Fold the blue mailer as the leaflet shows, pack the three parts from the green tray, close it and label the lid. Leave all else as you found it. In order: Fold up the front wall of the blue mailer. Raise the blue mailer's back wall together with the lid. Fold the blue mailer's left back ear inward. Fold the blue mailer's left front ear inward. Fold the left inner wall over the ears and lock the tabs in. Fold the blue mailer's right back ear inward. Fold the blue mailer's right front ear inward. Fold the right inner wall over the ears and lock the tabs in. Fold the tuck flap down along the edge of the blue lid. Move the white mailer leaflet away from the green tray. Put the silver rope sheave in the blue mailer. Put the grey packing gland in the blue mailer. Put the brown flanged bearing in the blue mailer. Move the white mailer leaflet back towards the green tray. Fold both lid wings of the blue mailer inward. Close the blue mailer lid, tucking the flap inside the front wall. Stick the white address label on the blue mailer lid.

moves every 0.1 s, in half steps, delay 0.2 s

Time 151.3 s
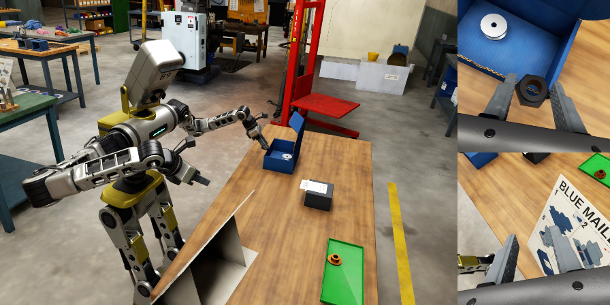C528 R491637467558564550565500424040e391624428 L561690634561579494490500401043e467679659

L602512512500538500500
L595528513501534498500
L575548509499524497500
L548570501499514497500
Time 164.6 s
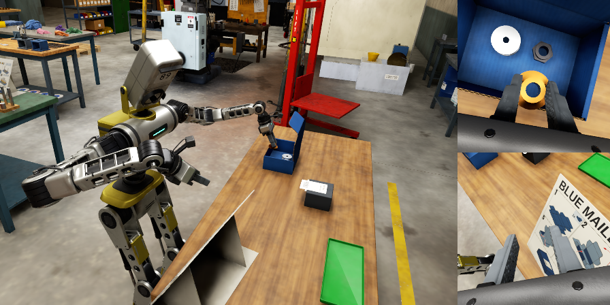C528 R491637467558564550565500424040e391624428 L576696648544589485469500405029e482664662

L508570497
L503550497
L501528498
L499516497500502500500
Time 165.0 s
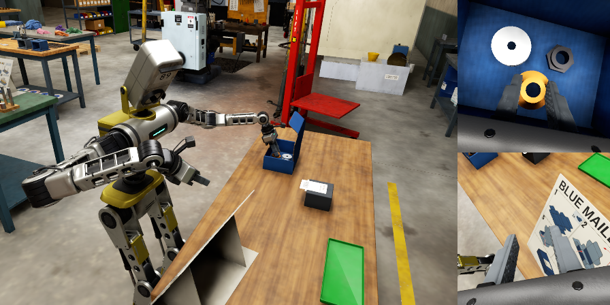C528 R491637467558564550565500424040e391624428 L580710649544588485467500405029e484668659

hold
L500502500500500500511
hold
hold
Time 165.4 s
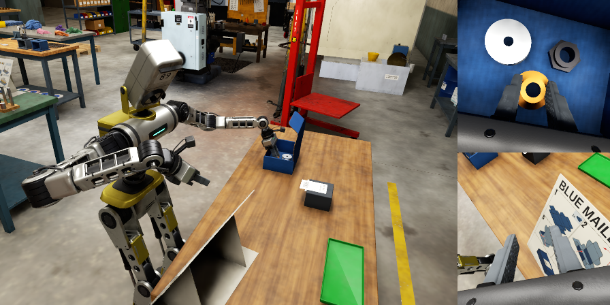C528 R491637467558564550565500424040e391624428 L580715649544588484467500406029e484670658

hold
L500494500
L497464501
L493430501
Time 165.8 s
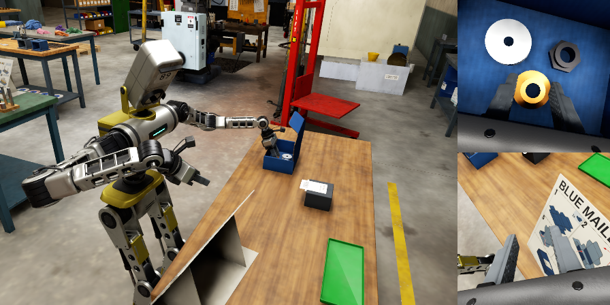C528 R491637467558564550565500424040e391624428 L580715649544588485467500406040e484670658

L478406495499496497500
L466400483498490495520
L447430457498482490500
L432466437498472486500
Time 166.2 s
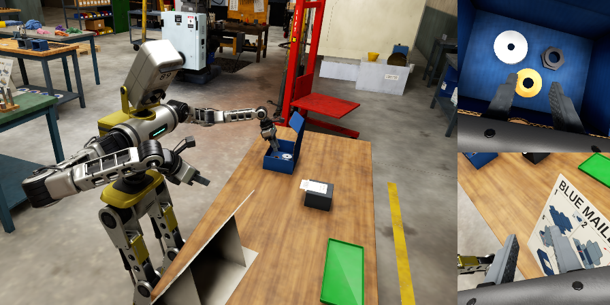C528 R491637467558564550565500424040e391624428 L577698648546587485469500405043e482666662

L434486440496472485500
L450492454497478488500
L473498473498488495500
L491500490498496499500
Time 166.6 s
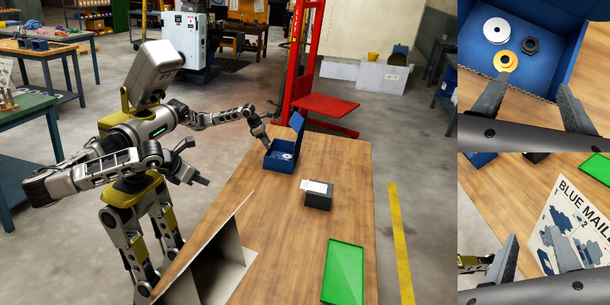C528 R491637467558564550565500424040e391624428 L562690636558581494489501401060e469674662

hold
hold
hold
B500500496
B500500487
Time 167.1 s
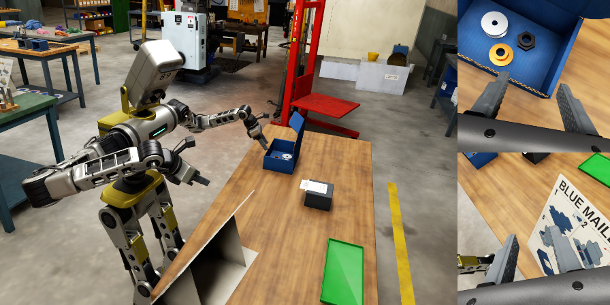C528 R491637467558564550565500424040e391624428 L561690634558581495491500400060e468675662

B500500477
R498500499 L501500498 B500500467
L502500496 B500500457
R498500499 B500500448
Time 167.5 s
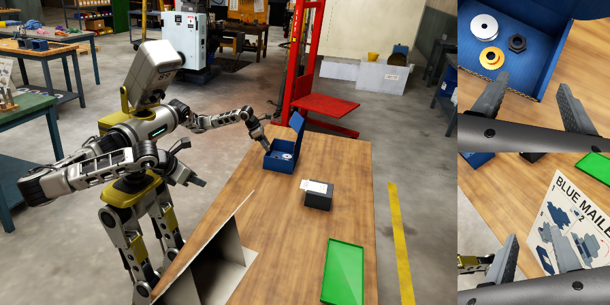C528 R487637464560564548562500422040e386624429 L564690629558581492487500401060e472675660

B500500441
B500500435
B500500430
L501500498 B500500426
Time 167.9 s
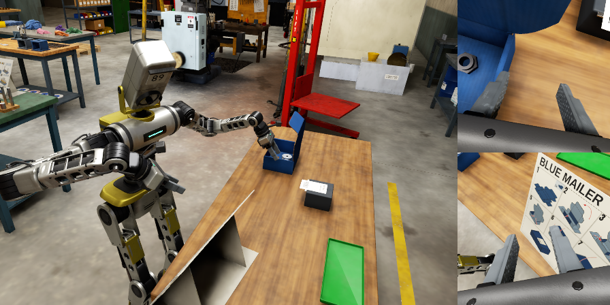C528 R472637454567564538549500413040e367624435 L574690605556581483472500404060e487675650

R498500499 B500500423
B500500422
B500500423
B500500425
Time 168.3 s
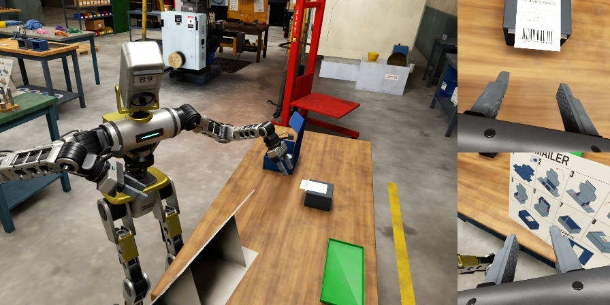C528 R447637444574564522529500404040e341624450 L581690568551581471451500413060e507675631

B500500429
B500500433
L499500502 B500500439
B500500446
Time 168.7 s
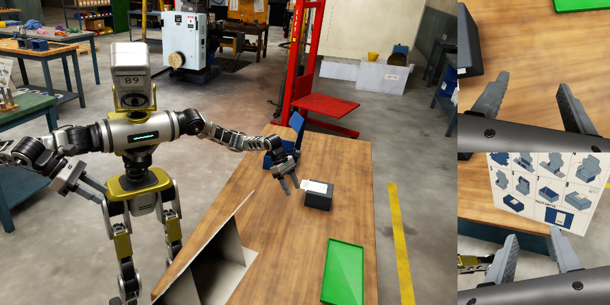C528 R421637440577564504506500400040e318624470 L579690529543581460432500427060e522675608

R503500499 B500500455
B500500464
L501500503 B500500473
B500500483
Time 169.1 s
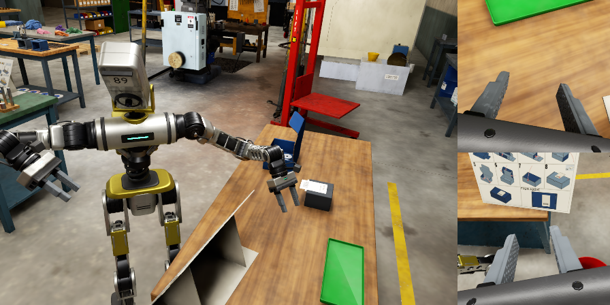C528 R401637441576564491489500401040e305624488 L572690502535581454421500439060e529675589

R502500501 L501500503
hold
hold
hold
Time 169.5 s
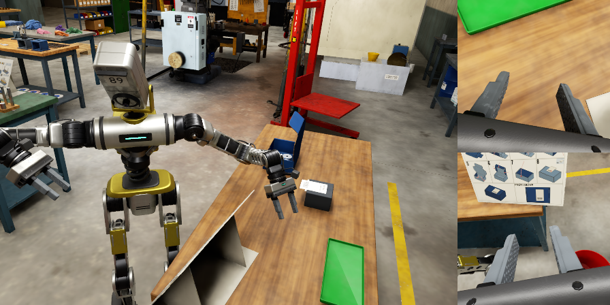C528 R395637442576564487483500401040e301624494 L569690494533581452417500444060e530675584

hold
L487496499494508504500
L471490496484518511500
L450482493472532518500
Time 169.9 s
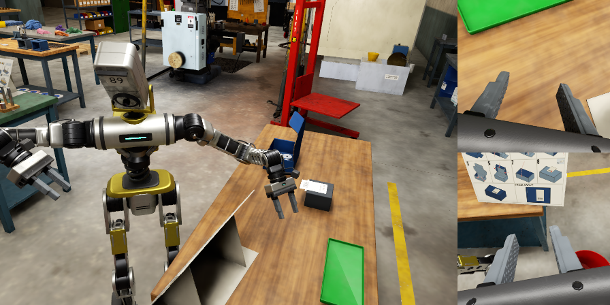C528 R395637442576564487483500401040e301624494 L568690494532581451417499444060e530675584

L432474490461546524500
L423468492457552529500
L422466494454552530500
L419464495454552530500
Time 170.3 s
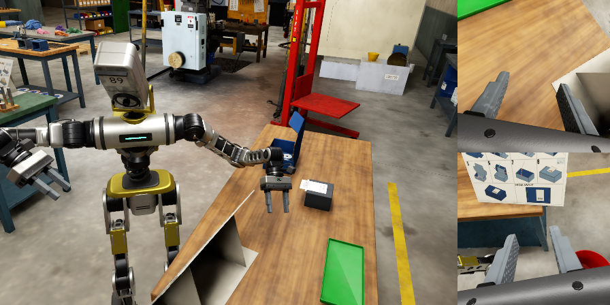C528 R395637442576564487483500401040e301624494 L556686493503569428407475472060e523682586

L418462499455554528500
L420462502455554528500
L427464503457550527500
L444472504469538521500
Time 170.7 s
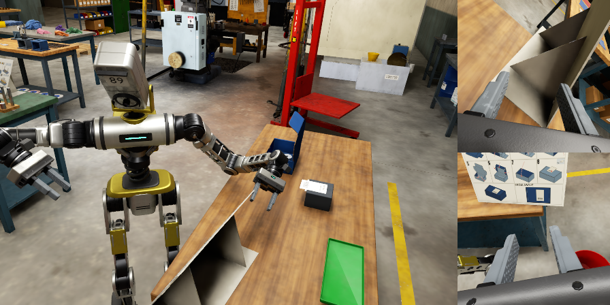C528 R395637442576564487483500401040e301624494 L538677492459537417414454522060e516690584

L463482504481524513500
L482492501490512507500
L496498500
hold
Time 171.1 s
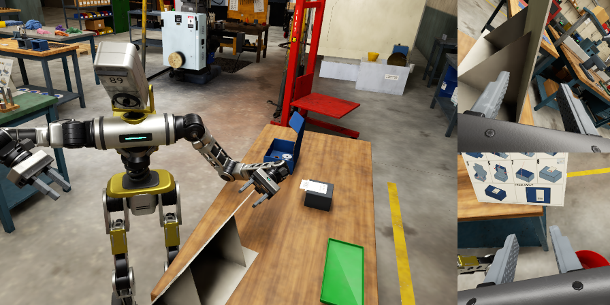C528 R395637442576564487483500401040e301624494 L527672493435513425430451552060e513694577

hold
L494502493500498500500
L488504482500496500500
L479504469500492500500
L473506457500488500500
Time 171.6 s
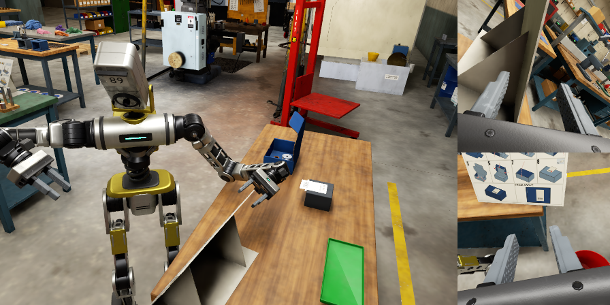C528 R395637442576564487483500401040e301624494 L527672493435512425430451553060e513695577

L470506454500486500500
L472506455500486500500
L478504466500490500500
L486502478500494500500
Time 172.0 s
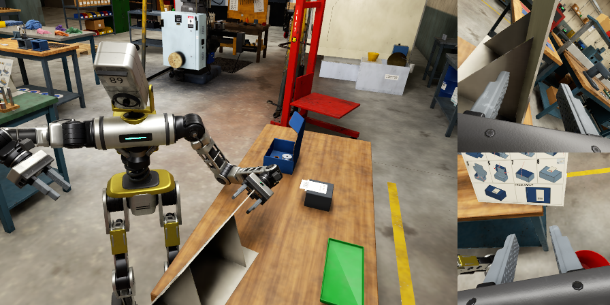C528 R395637442576564487483500401040e301624494 L521673484441512420426451547060e508698575

L493502490
hold
hold
L500500500500500500460
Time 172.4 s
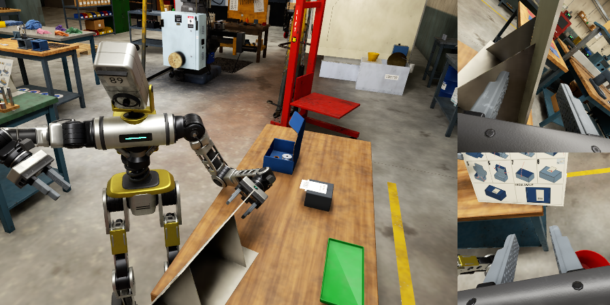C528 R395637442576564487483500401040e301624494 L518674479445512417424451543060e506700573

L500500500500500500460
L500500500500500500460
L500500500500500500479
hold
